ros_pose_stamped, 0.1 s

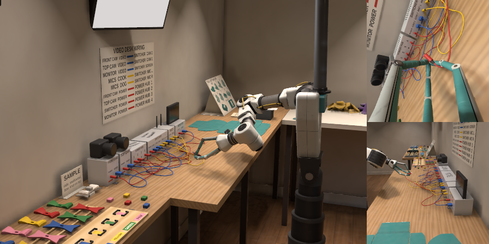R 545 -55 72, 86 -12 -49, -49 8 -87, 4, tips 0 -3 197, 2 15 201, -6 5 200. Base. Camera -151 1937 717, 35 -91 -22, -93 -36 0
pose: {position: {x: 0.5446, y: -0.0546, z: 0.0723}, orientation: {x: -0.565, y: 0.654, z: -0.377, w: 0.332}}
gripper: {position: 0.0045}
thumb: {thumb_x: 0.0000, thumb_y: -0.0030, thumb_z: 0.1966}
index: {index_x: 0.0023, index_y: 0.0146, index_z: 0.2009}
middle: {middle_x: -0.0063, middle_y: 0.0052, middle_z: 0.1998}
base: {forward: 0.0000, left: 0.0000, turn_left: 0.000}

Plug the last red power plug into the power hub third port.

pose: {position: {x: 0.5338, y: -0.0634, z: 0.0647}, orientation: {x: -0.494, y: 0.727, z: -0.395, w: 0.268}}
gripper: {position: 0.0016}
thumb: {thumb_x: 0.0000, thumb_y: -0.0013, thumb_z: 0.1959}
index: {index_x: 0.0025, index_y: 0.0136, index_z: 0.2007}
middle: {middle_x: -0.0060, middle_y: 0.0038, middle_z: 0.1991}
base: {forward: 0.0001, left: 0.0000, turn_left: 0.000}
